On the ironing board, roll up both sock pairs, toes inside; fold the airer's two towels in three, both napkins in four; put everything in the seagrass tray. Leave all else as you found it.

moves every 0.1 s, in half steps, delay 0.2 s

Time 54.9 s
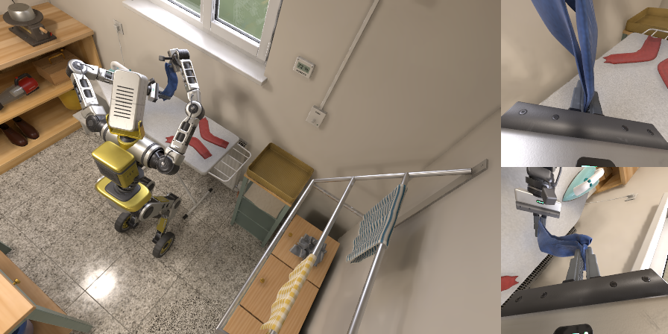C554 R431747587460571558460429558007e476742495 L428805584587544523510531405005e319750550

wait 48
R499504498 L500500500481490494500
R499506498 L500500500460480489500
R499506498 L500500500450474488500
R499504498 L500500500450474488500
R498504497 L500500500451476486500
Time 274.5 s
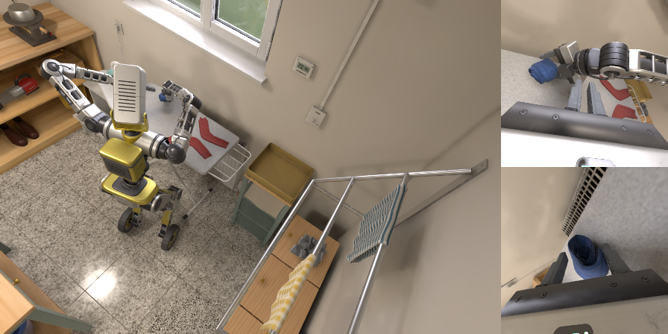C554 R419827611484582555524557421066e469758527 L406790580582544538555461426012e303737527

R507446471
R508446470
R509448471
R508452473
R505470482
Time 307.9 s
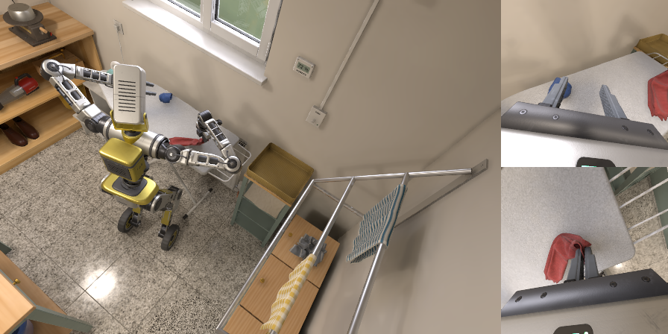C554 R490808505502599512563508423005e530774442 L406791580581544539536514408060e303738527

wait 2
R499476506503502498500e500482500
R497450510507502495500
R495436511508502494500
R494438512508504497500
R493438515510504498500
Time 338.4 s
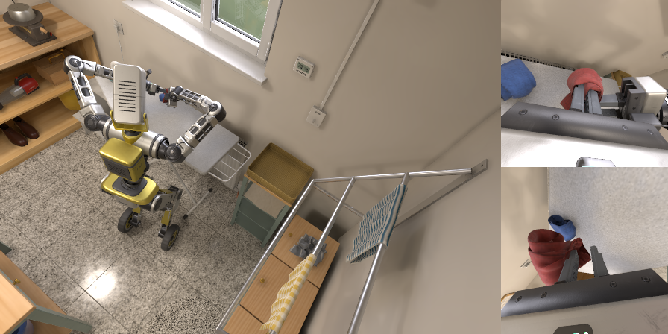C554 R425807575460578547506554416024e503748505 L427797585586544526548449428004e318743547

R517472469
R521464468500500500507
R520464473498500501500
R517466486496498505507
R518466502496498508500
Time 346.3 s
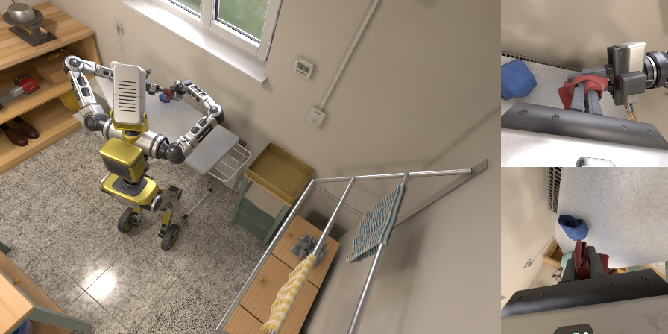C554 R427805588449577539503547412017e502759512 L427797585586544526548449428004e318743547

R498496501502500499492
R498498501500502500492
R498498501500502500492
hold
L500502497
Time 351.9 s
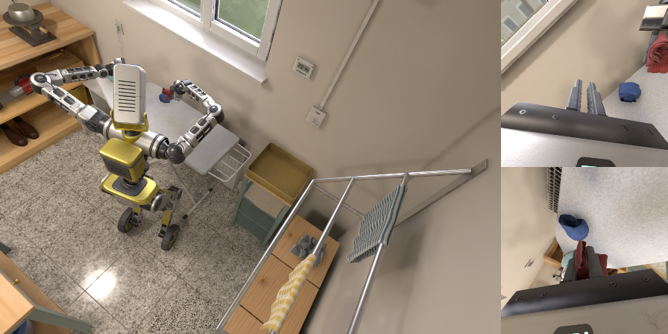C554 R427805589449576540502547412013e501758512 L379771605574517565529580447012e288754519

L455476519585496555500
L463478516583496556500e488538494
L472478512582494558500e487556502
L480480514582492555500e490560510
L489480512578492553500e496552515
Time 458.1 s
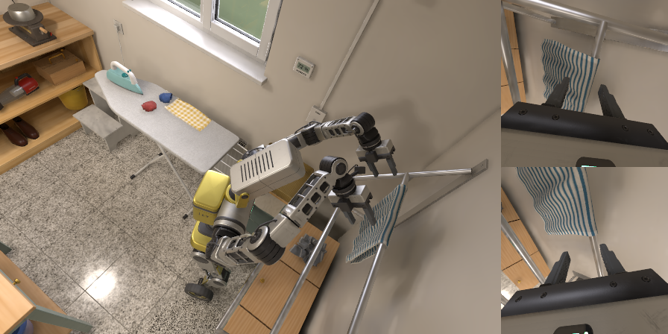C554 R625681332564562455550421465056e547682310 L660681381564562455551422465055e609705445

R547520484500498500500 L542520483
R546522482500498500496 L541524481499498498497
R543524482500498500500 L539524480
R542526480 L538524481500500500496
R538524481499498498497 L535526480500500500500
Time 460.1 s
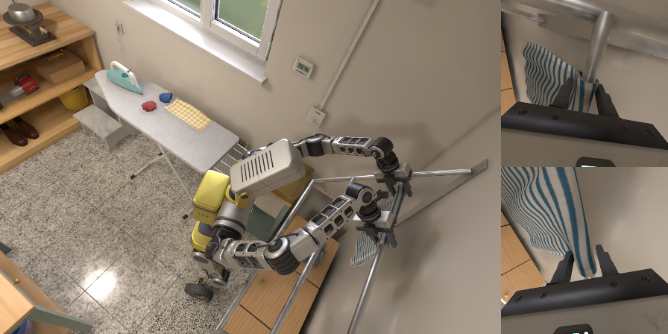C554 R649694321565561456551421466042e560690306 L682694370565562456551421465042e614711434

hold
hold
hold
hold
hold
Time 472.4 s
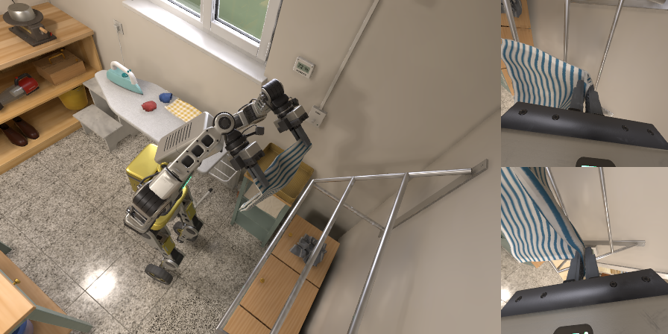C554 R544670351565552444539414466006e465680338 L582670395565551444539414467006e544703464

L490494510 B459498553
R490496507 B451497563
R498500501 L497498502 B446497570
R500500500 B445497572
R498500501499498498500 B447497569
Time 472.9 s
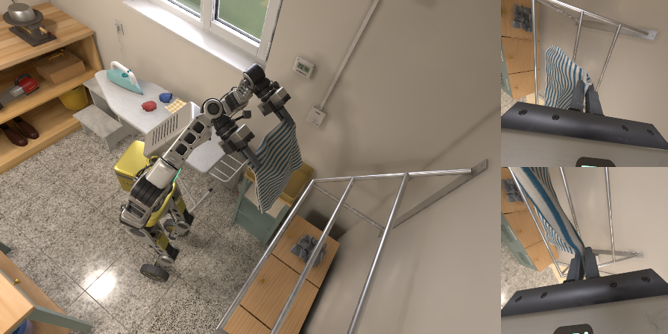C554 R537670371572552454544414473006e460680346 L568670421573551454544414473006e519703483

B453497563
B461498553
R504500495501500502500 L504502495501498502500 B471498540
B482499524
R505502497 L507502495 B493500510
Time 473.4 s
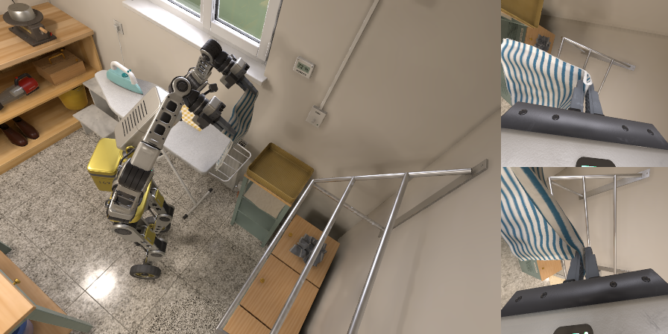C554 R517670399582551474548414485006e449680356 L535670455582551473548414484006e473703504

B500500507
B503500514
B504500526
B504501537
L498500504 B505501547
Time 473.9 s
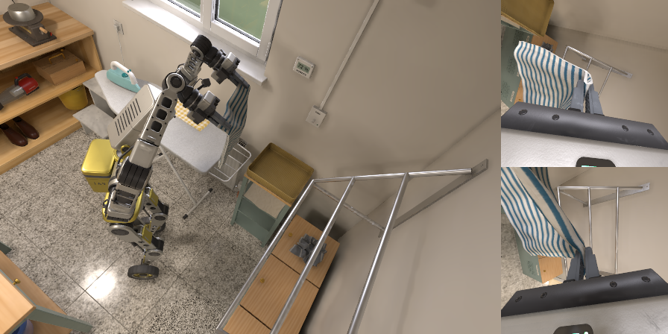C554 R515671405583552479550414487006e449680358 L529670461583552479550414487006e464703506

R500500503 B506500555
L500500503 B506500562
B507500568
R498498501 B508501573
B509501578
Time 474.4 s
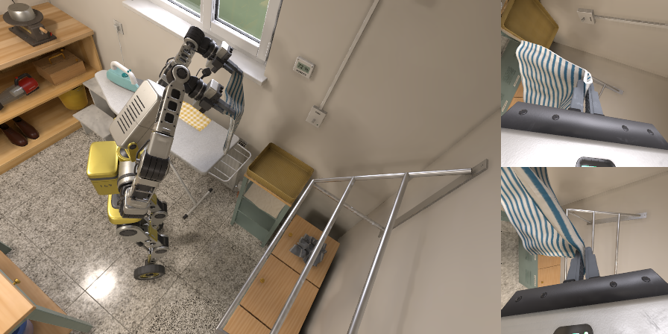C554 R517670425585552494552414496006e461680367 L522671483585552494552414496006e449703516

B509501581
B509500582
B509500582
R500500500 B509501581
B508501578
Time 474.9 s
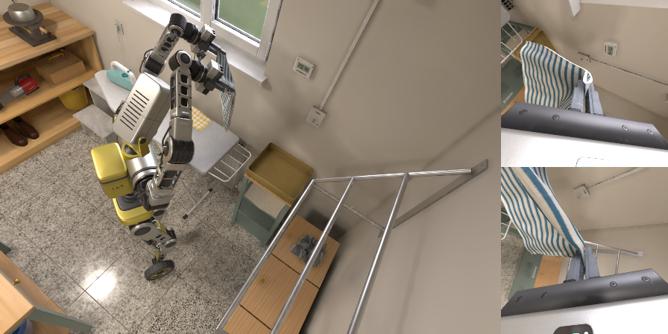C554 R515670457584552518550414511006e477680386 L502670514584552519550414511006e424703524

B508501574
B507500569
B507500563
R500500497 B506500555
B506501547
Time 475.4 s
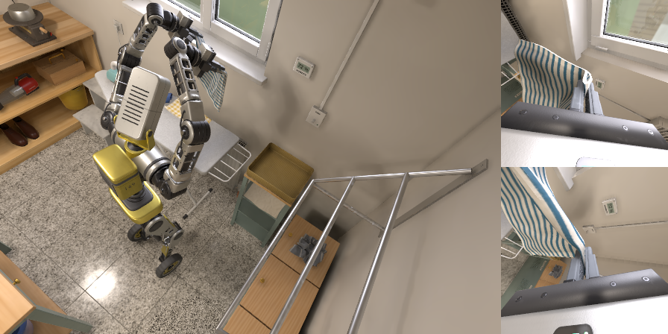C554 R503670486575552541545414525006e487680407 L475670537575552541545414525006e397703525

B504501538
L502500499 B503500528
B502500518
R503500498 B501500508
R503500498 L503500500
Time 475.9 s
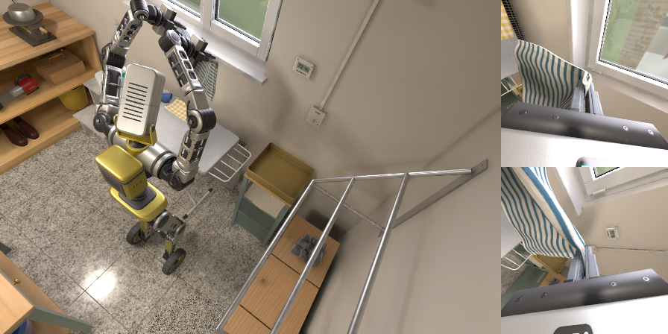C554 R493670501567552553540414532006e490680420 L457670547567552553541414532006e382703522

R502500499
hold
hold
hold
hold
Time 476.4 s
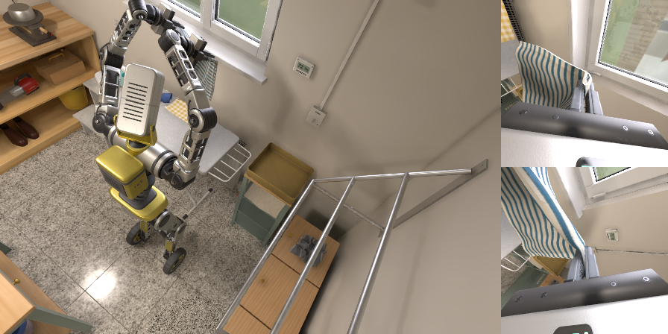C554 R492670501567552554540414532006e491680421 L456670547566552554540414532006e381703522

hold
hold
hold
hold
hold
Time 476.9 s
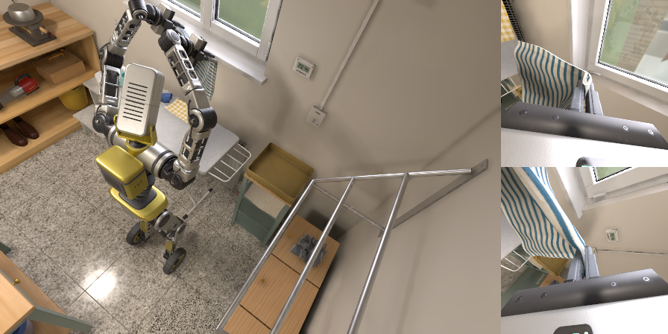C554 R492670502567552554540414532006e491680421 L456670547566552554540414532006e381703522

hold
hold
hold
hold
hold
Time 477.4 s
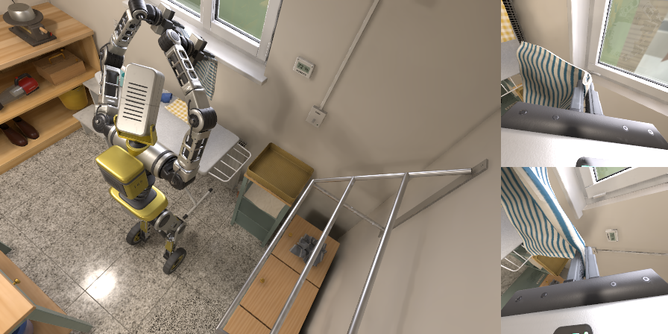C554 R492670502567552554540414532006e491680421 L455670547566552554540414532006e381703522

hold
hold
hold
hold
hold
hold
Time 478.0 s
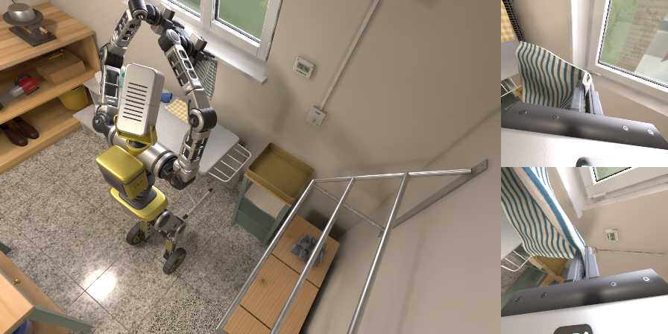C554 R492670502567552554540414532006e491680421 L455670547566552554540414532006e381703522

R513534508495496506500 L508534504495496506500
R526570516491494511500 L515570507491494511500
R535588522488492514500 L521588512488492514500
R533586523486490515500 L520588511486492515500
R529586521487490516500 L515586507486490515500
R530586518486490515500 L516586506486490515500
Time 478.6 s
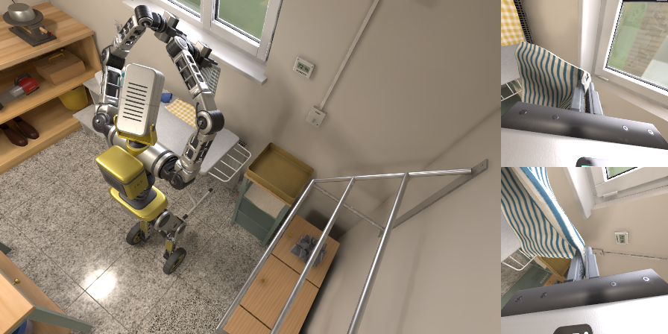C554 R497682505561558553544419538006e499682422 L458682549561559554544419538006e381707525

R530590518484490516500 L516588506484490516500
R530592518484490516500 L515590504484490516500
R529592517484490516500e543532509 L514592502484490516500
R529592517483490517500e540534509 L514594500481490515500
R528594515481490515500 L512596499481490515500
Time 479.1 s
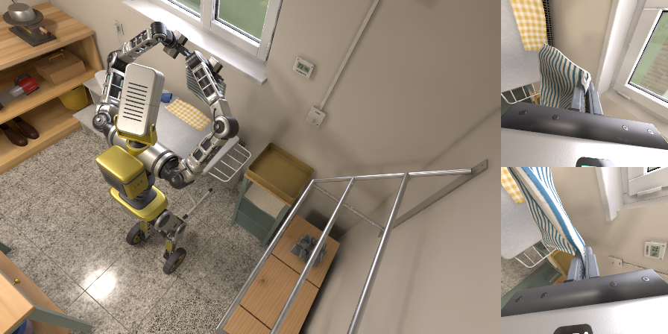C554 R505706510547573549550432553006e513691424 L462705551547573550550431553006e384714529

R526596516481490515500 L512596499481490515500e509522509
R524596513481490515500 L512596499481490515500e503512505
R522596511483490514500 L510594498481492515500e510520508
R519594509482492513500 L509594496482492513500
R517592510484492511500 L508594497484492511500
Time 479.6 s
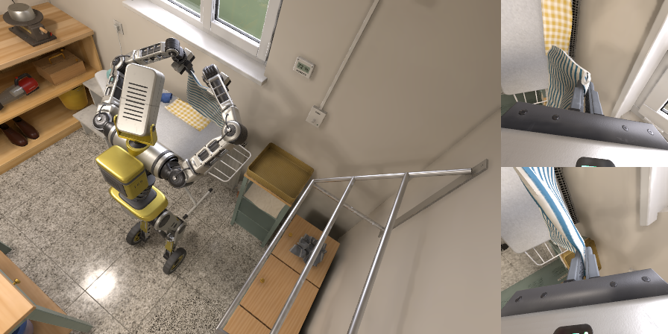C554 R512731514532586540553449567006e523701428 L466731550532586540553449567006e386721532

R515590507484494511500 L506590498484494511500
R512588504485494510500 L505586494485496510500
R507582500487496509500 L504582492487496509500
R503578498489498508500e512528511 L500578493489496508500
R500572493489498508500e510524508 L496574491489498508500
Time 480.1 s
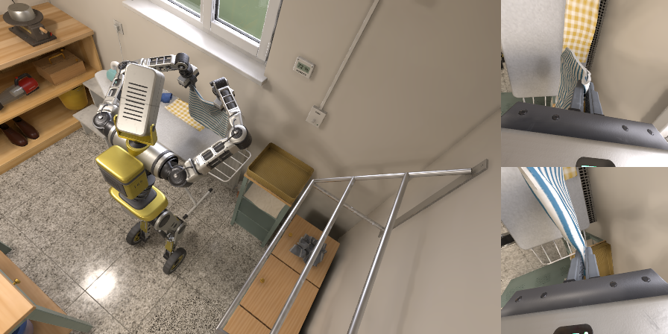C554 R516755516520594528553466577006e530712433 L468755549520594528553465577006e390730535

R494566487490498507500 L494566487490500507500
R490560482492500506500 L490560482490500507500
R486554480492500506500 L485554479492500506500
R479544470 L478544472493500505500
R474534462497500502500 L475534464
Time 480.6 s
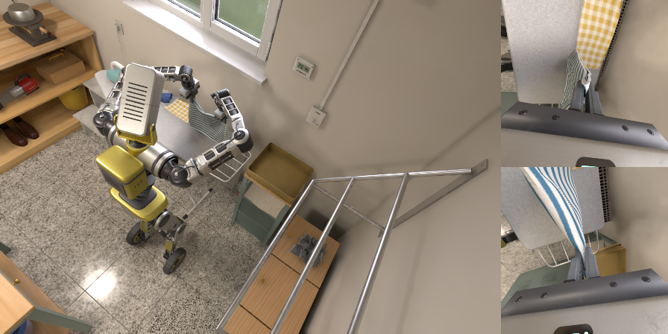C554 R516774514513597519554476581006e533719435 L467774546513597520554477581006e390739537

R472530456 L473530458
R470532457497500502500 L472532456497500502500
R468538454495500503500 L467538452
R463546448495500503500e510506483 L463546448494500502500
R459554438495500503500e510508483 L458556439494500502500
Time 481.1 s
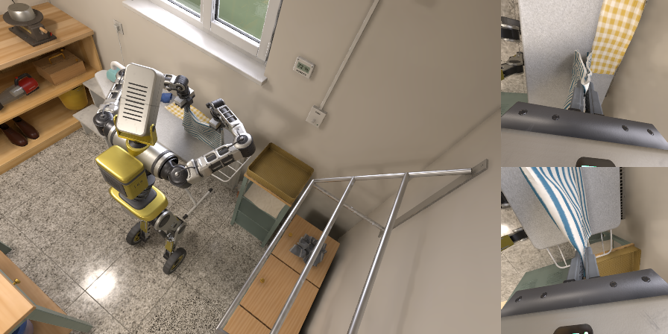C554 R509784504511598516554480582006e536722432 L460784537511598517554480582006e384744538

R457560435495500503500e509512489 L457560435495500503500
R461560444495500503500 L463560443495500503500
R468556454495500503500 L469556456495500503500
R472554461495500503500 L472554461495500503500e492552496
R474554462 L475554461495500503500e495594489
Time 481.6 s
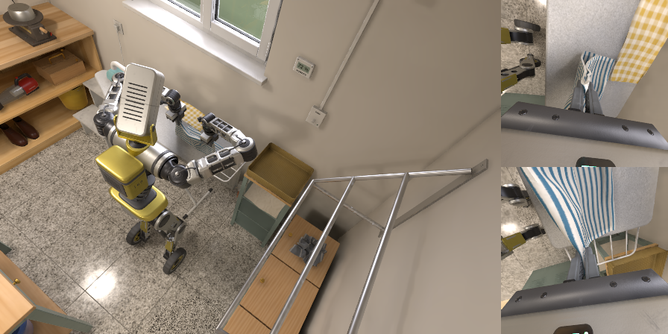C554 R499799489509599513555485582006e539725429 L450799521509599513555484582006e377751538

R475554461495500503500 L474554462495500503500e492616479
R474552462495500503500 L475552464495500503500e491606472
R476552466495500503500 L476550466e491578472
R478550469495500503500 L480550468497500502500e487562475
R481548469495500503500 L481548469495500503500e486550476
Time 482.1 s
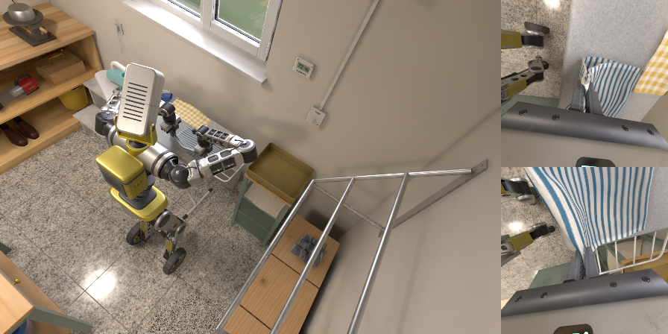C554 R492813478506599509555489583006e540730431 L443813511506599509555489583006e375773534

R481546472 L481548472495500503500e485540479
R482546474497500502500 L482548474495500503500e485532481
R483544475495500503500 L483544475e485528481
R486532480495500503500 L485532479497500502500
R490520485497500502500 L489520484495500503500
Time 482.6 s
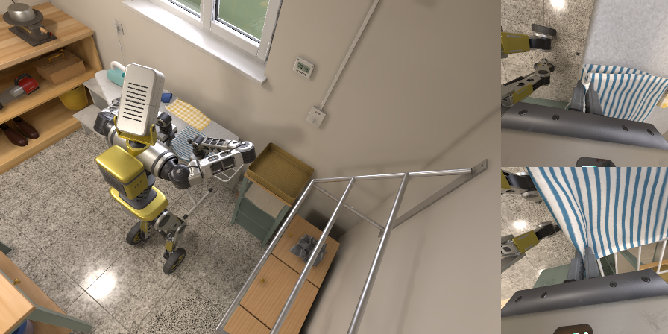C554 R487826471504600505556493583006e540738435 L438826503504600505555494583006e371786528

R495508489497500502500
R498502497 L499502498
R500500500
hold
R500500500500500500513 L500500500500500500513
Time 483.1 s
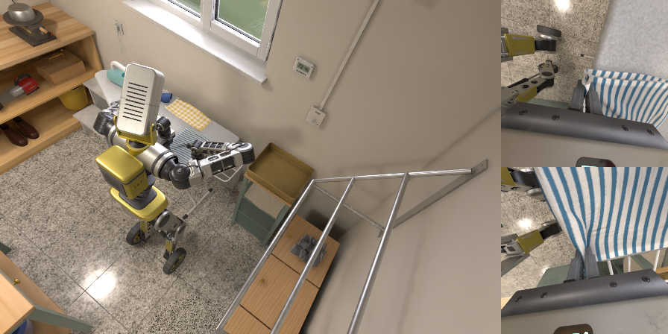C554 R484831467502600503556497583006e539741436 L435831500502600503555497583006e369789526

hold
hold
R500498500
R500498500500500500513 L500500500500500500513
R500496500 L500496500
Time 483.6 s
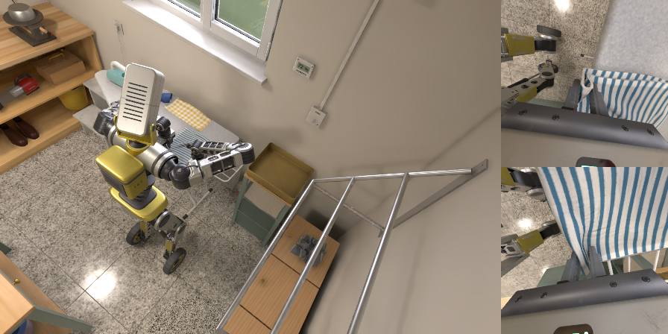C554 R484831467502600503556497583019e539741436 L435831500502600503555497583019e369789526

R500492500500500500504 L500492500500500500504
R501482502 L501482502e506504498
R503472505 L502472503e509506499
R506470508 L505470507e513500501
R509470513498500501500 L508470511498498501500
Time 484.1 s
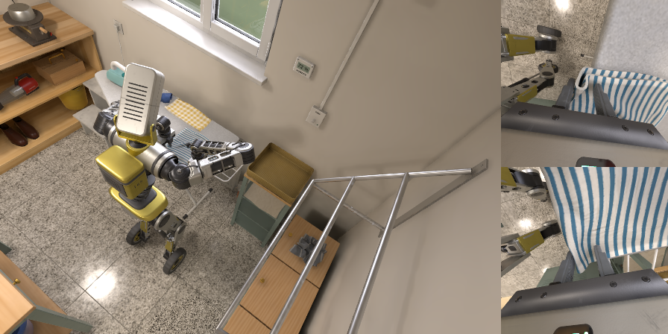C554 R484829467502600503556497583036e540740436 L436829500502600503555497583036e370789526

R515472521 L512472521497498502500
R520474532497500502500 L519476531497498502500
R527480542 L523480540
R532484549497500502500 L526484548498498501500e515476514
R536488555 L529488553497498502500e516474516
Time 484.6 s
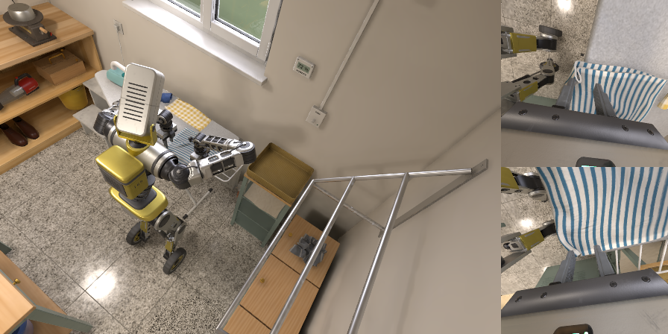C554 R487821472501600501556499583036e540736433 L438821504501600501554499584036e373787528

R538494559498500501500 L533492558497498502500
R540498560498500501500e493502517 L535498561498498501500
R541502562498500501497e488504525 L535502561498498501497
R542506563498500501497 L534506562498498501497
R541510562498500501500 L535508561498498501500
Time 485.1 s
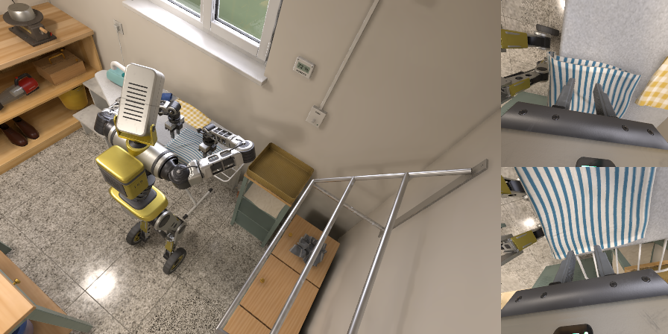C554 R497818487499600499556502583036e539736435 L446819519499600498553502585036e378782531

R540512560498500501500 L534512559498498501500
R537516557497500502500 L532516556498498501500
R535520556 L529520553498498501500
R533524550498500501500 L528524547498498501500
R529528541 L523528540498498501500
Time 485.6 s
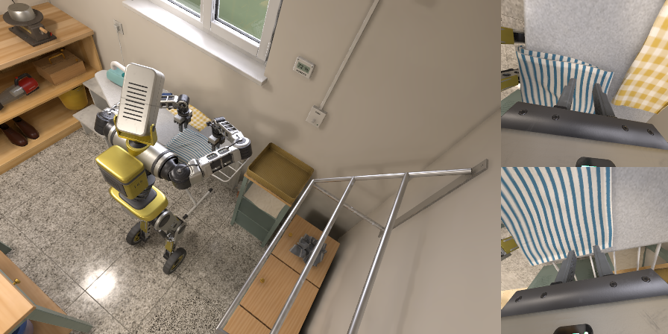C554 R507821503497600496556505583033e535740443 L455821535497600496551505586033e386779532

R522530531498500501500 L517530532498498501500
R513530522498500501500 L512532521
R508528514498500501500 L508530511498498501500
R503518505 L502518503
hold
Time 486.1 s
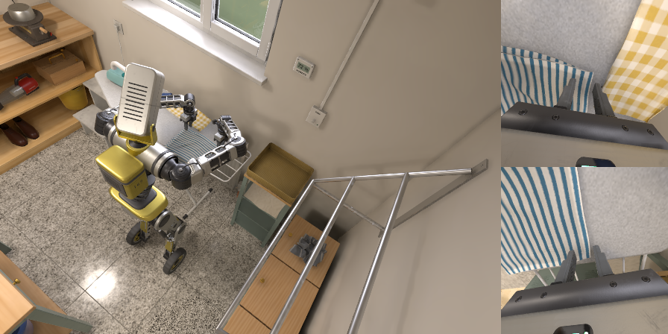C554 R514828513496600494555508583033e531748451 L461829544496600494550507586033e393780531

hold
R500500500
hold
hold
R499506498500502500497 L501504502500500500497
R496510498500504500500 L502510503500498500500
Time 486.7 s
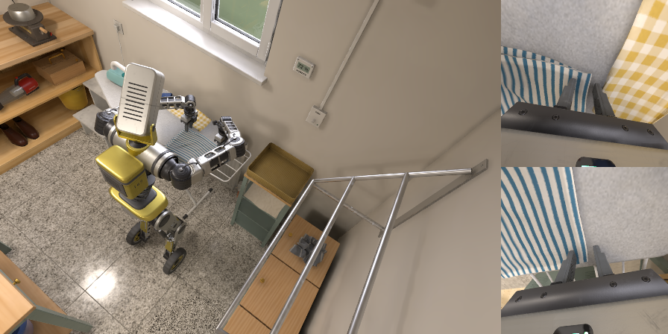C554 R514831514496600494555508583033e530750451 L461831545496600493549508587033e394780531

R497512495500504500500 L502514503
R497510495500504500495 L501512502502498499495
R497508495 L499508498500498500500
R498504497498502501497 L498504497498498501496
R498502497 L499504496
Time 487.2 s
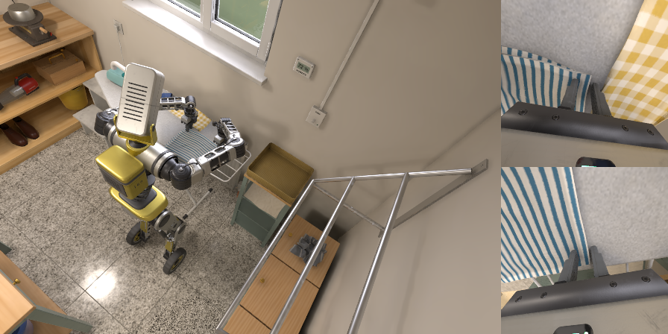C554 R513833513495600494558508581024e530751451 L461833545496600494548507587025e394781530

R498502497498500501496 L499504496498500501496
R497502495 L498502494
R497502495500500500496 L498502494499500498496
R497502495 L495504493
R497502495500500500496 L497504495500500500496
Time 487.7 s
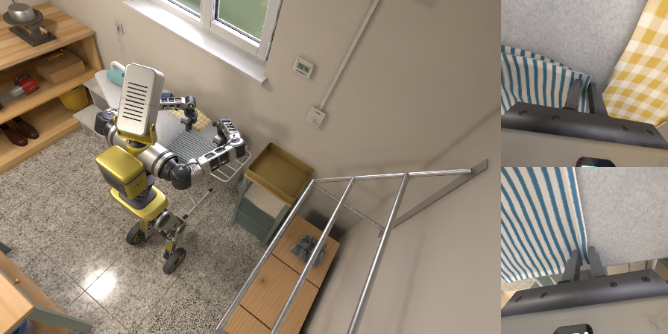C554 R513833512495600493558509581013e530751451 L461833544495600492548509587013e394781530

R495502493 L495502493
R495502493500500500497 L495502493500500500497
L495502493
hold
hold
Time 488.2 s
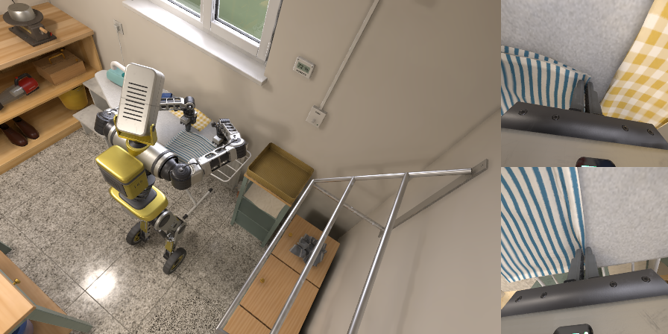C554 R512833511495600493558509581005e531750450 L460833543496600493548508587004e392782530

R500502500498500501497
hold
hold
R497486495502498499504 L497486495500502500500
R495468489503496498500 L493468490
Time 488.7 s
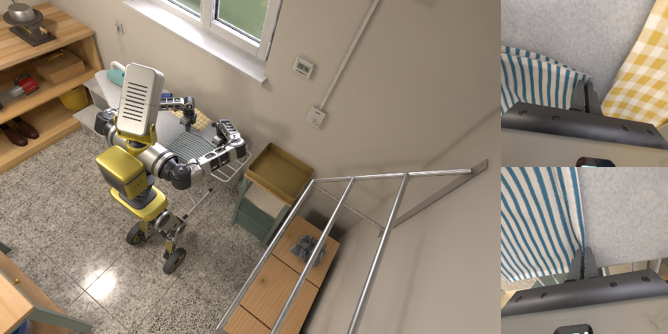C554 R512833511494600492558509581004e531750450 L460833543496600492548508587004e392782530

R491454484503496498500 L490454485503504498500
R487448482503496498500e511456480 L487448482506504498500
R486444476505498497500 L487444478506504498500
R483438473505498497500 L486438476505504497500
R484434470505498497500 L484434474505504497500e479466515
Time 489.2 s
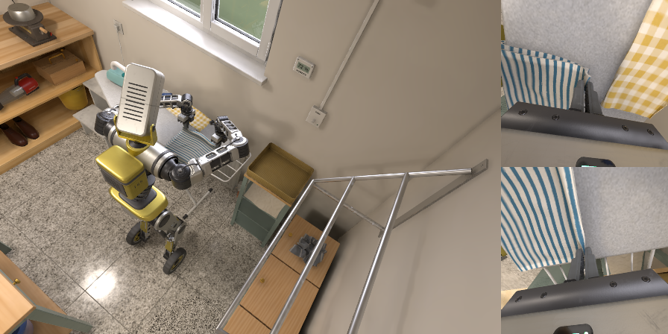C554 R509823507497600495556506583004e533744447 L458823539497600496550505586004e389780532

R484432470507498495500 L485432471507504495500e479448519
R484432470507498495500 L485432471507504495500e480436521
R484430470507498495500 L487430470505504497500e481434518
R485428469505500497500 L488430472505504497500e486430515
R487428470503500498500 L489428474505504497500e488428511
